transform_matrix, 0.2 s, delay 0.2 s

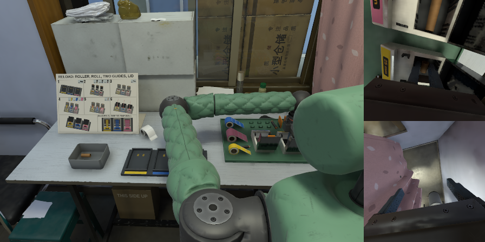R 755 -520 277, 0 0 -100, 0 -100 0, 110. L 635 -130 29, -8 0 -100, -100 -1 8, 22. Base. Camera -219 263 726, 83 8 -56, 6 -100 -4
right matrix: 1.000 0.000 -0.002 0.755 0.000 -1.000 0.002 -0.520 -0.002 -0.002 -1.000 0.277; gripper: 0.110
left matrix: 0.009 -0.997 -0.077 0.635 -1.000 -0.009 0.000 -0.130 -0.001 0.077 -0.997 0.029; gripper: 0.022
base: 0.000 0.000 0.000

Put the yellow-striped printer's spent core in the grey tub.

left matrix: 0.009 -0.997 -0.077 0.635 -1.000 -0.009 0.000 -0.129 -0.001 0.077 -0.997 0.029; gripper: 0.017
